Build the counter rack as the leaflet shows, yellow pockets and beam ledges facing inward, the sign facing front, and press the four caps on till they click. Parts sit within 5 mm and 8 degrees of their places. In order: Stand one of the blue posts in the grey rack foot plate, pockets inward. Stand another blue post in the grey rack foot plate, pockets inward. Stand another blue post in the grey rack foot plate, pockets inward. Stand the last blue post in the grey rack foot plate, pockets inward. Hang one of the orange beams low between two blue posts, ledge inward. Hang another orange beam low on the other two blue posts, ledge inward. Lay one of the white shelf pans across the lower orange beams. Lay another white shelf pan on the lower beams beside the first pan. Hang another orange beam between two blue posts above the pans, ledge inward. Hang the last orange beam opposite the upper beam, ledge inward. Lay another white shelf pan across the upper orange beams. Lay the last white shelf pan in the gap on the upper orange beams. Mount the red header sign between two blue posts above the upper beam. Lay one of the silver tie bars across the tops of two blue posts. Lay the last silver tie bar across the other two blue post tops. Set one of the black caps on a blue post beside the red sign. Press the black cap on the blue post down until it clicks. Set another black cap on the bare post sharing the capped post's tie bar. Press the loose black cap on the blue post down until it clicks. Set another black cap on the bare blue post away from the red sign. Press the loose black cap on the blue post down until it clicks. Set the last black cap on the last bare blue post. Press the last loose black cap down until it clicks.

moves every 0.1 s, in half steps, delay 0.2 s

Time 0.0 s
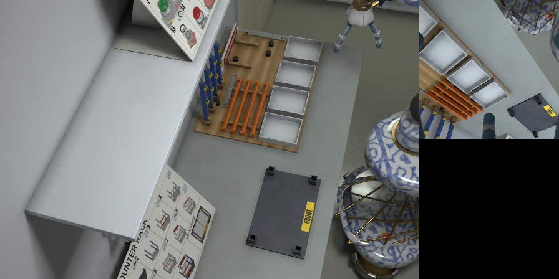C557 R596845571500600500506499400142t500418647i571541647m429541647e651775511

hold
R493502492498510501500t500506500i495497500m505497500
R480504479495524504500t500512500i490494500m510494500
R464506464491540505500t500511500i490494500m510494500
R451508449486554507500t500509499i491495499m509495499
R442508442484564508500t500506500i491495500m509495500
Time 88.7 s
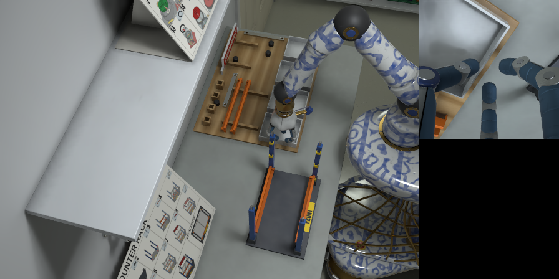C557 R533904513501600500471500404026t500479646i518511647m482510647e574770515

hold
R489508504
R479516507
R479524507
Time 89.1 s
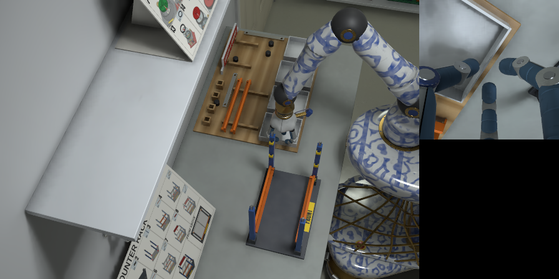C557 R533905513501600500470500404026t500479646i518511647m482510647e572771515

R485526505
R492526501
R497524499t500502500i498499500m503498500
R500516500t500504500i496498500m505497500
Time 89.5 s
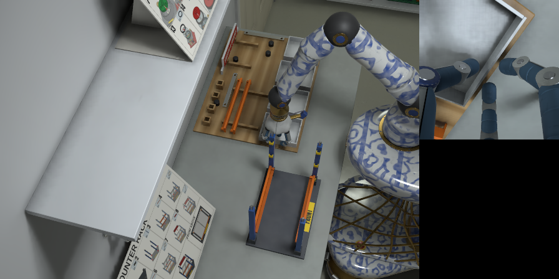C557 R529910514501600500471500404026t500479646i518511647m482510647e568776516

Rt500504500i496498500
R500502500t500504500i496497500m505497500
Rt500504500i496497500m505497500
Rt500504500i496497500m505497500
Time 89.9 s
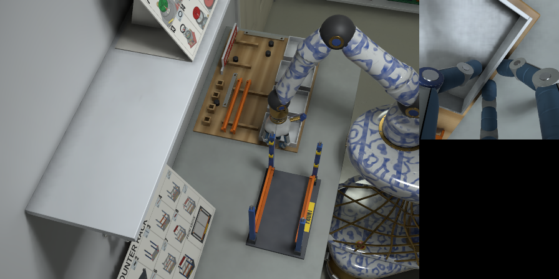C557 R528913514501600500471500404018t500483646i515509647m486508647e566778516

Rt500504500i495498500m505497499
Rt500504500i495498500m505497499
Rt500505500i495497500m505497500
Rt500499500i495497500m500499500
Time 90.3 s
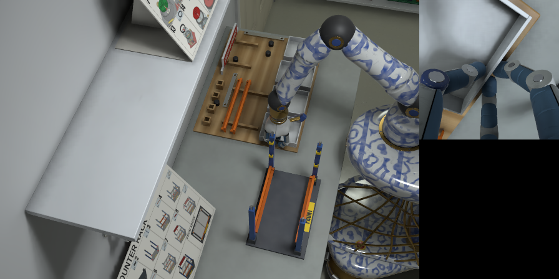C557 R528913514501600500471500404007t500487647i510506647m492505647e566778516

Rt500501499m502499499
Rt500509495i490494493m511493492
Rt500518490i482489485m521488485
Rt500522487i475485478m527485478
R500498500
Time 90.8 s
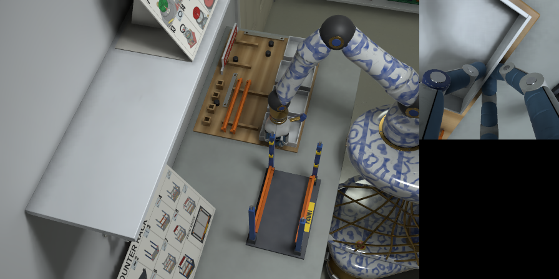C557 R528913514501600500471500404002t500488647i506504647m493504647e566778516

R500496500i476486480m525485480
R500478500
R500458500
R501446497
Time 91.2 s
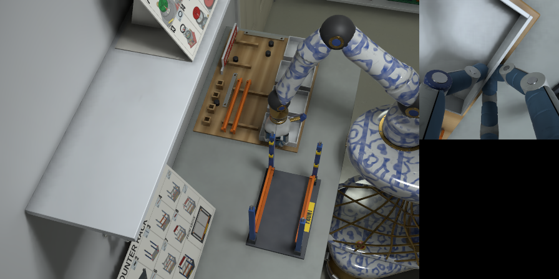C557 R528913514501600500471500404000t500490646i505504646m495504646e566778516

R502438495
R502418487
R502400476
R502390470
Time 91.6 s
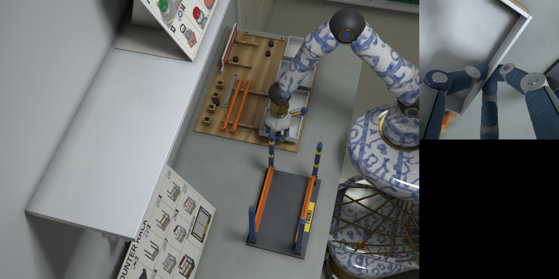C557 R528902514501600500471500404000t500490646i505504646m495504646e572771515

R503386465
R502384457
R502386451501500497500
R500390445
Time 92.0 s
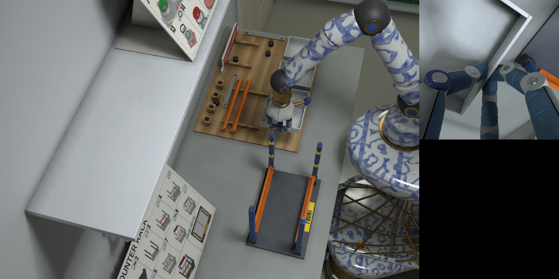C557 R529879508500600500471501404000t500490646i505504646m495504646e587759510

R498394439
R497400429
R495408419501500497500
R491426406
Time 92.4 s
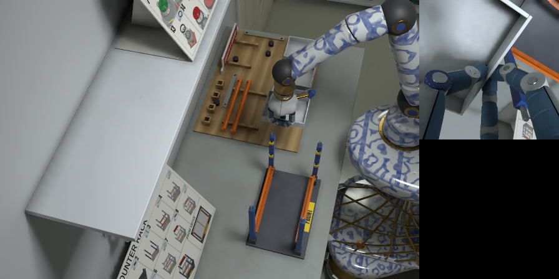C557 R529855496501600501470502404000t500490646i505504646m495504646e599752502

R487446395501500497500
R485472384
R484494381
R485520383502500499500
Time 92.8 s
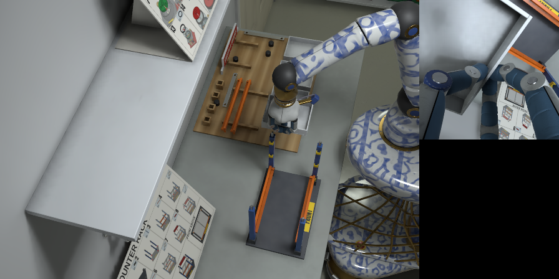C557 R527839476502600503470503405000t500490646i505504646m495504646e600751496

R488540388
R489558394
R490572404500500500500
R492586416
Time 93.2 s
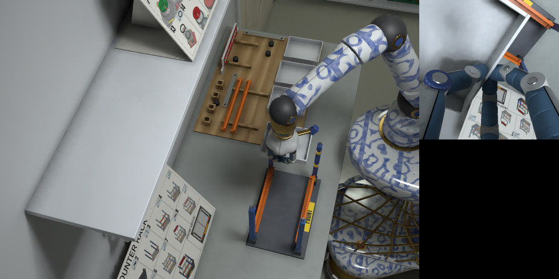C557 R524842451503600505470505405000t500490646i505503646m496503646e588756490

R492596429500500500500
R492602441
R492600454500500500500
R494586470
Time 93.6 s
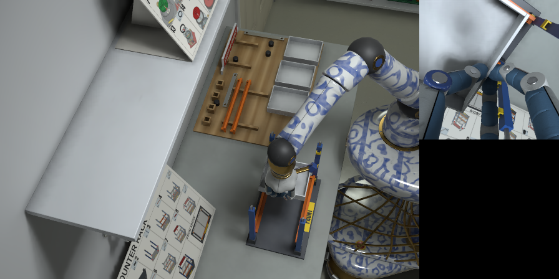C557 R523860432504600506470507405000t500490646i505503646m496503646e575766480

R494568483
R497558491
R498556494
R498552494
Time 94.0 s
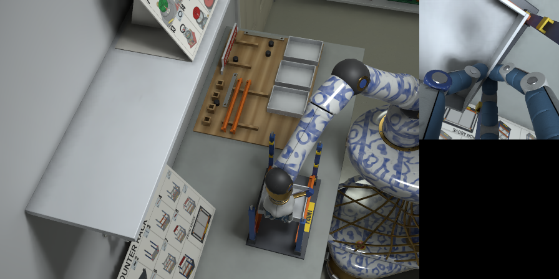C557 R521879425505600506471507405000t500490646i505503646m496503646e567776473

R498544494
R499526498
hold
hold
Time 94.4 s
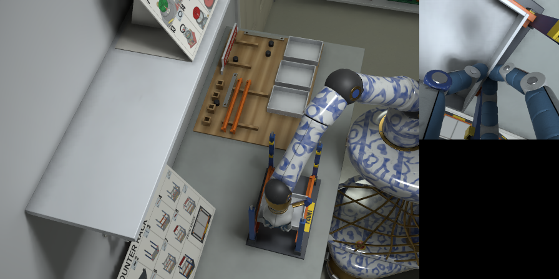C557 R521890423504600506471507405000t500490646i506503646m496503646e563782470

hold
hold
R497502499499500498500
R496506495499500496500
R496508495499502496500
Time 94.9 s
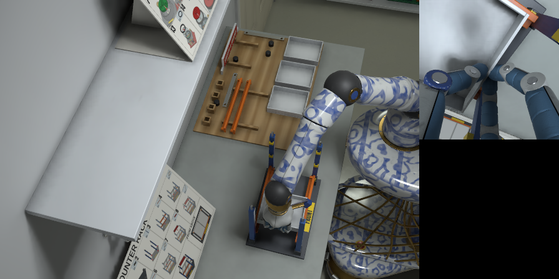C557 R521891423504600506471507405000t500490646i506503646m496503646e563782470

R496508495499502496500
R496506495
R498508494497500497500
R499508496
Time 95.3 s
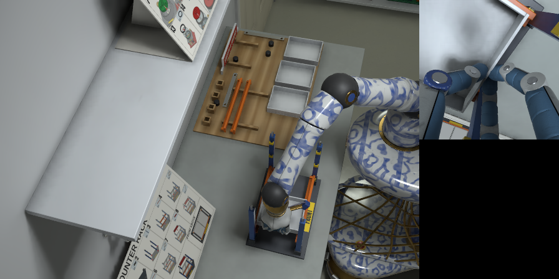C557 R520893422507600505470507405000t500490646i506503646m496503646e561785469

R497508499
R498508501
R496508501
R496508501501502502500
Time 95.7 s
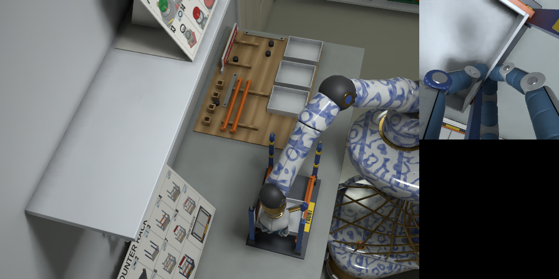C557 R519895421508600503470506405000t500490646i506503646m496503646e560787469

R498508501501502504500
R502508499502500506500
R504508499
R503508497501500504500
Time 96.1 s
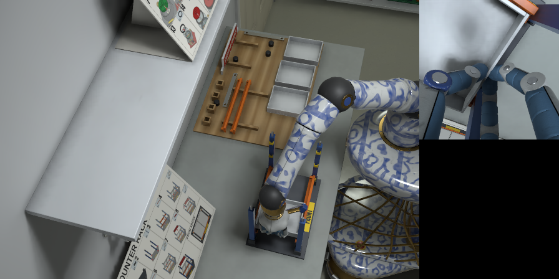C557 R519897421507600503469505405000t500490646i506503646m496503646e559788469

R501510497
R501510497
R499508498
R500506500
